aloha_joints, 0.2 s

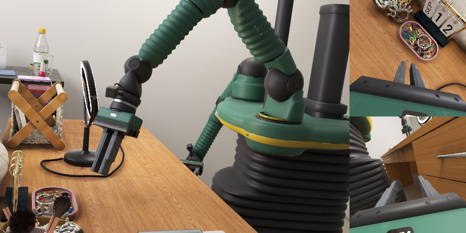R joints 86 117 24 54 6 93 23, 260 -290 604, 25 97 -1, 97 -25 -2, 60. L joints 17 36 1 106 139 -23 71, 540 408 832, 25 34 -91, 78 -62 -1, 14. Torso joints 563. Base. Camera 444 1389 1155, -7 -98 -18, -99 5 10
[0.301, 0.634, 0.012, 1.846, 2.419, -0.396, 1.243, 0.13, 1.501, 2.046, 0.420, 0.940, 0.112, 1.628, 0.395, 0.55, 0.563, 0.000, 0.000, 0.000]

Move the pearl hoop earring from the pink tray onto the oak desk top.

[0.190, 0.687, -0.129, 1.792, 2.383, -0.404, 1.449, 0.13, 1.500, 2.047, 0.420, 0.938, 0.112, 1.630, 0.396, 0.55, 0.563, 0.000, 0.000, 0.000]
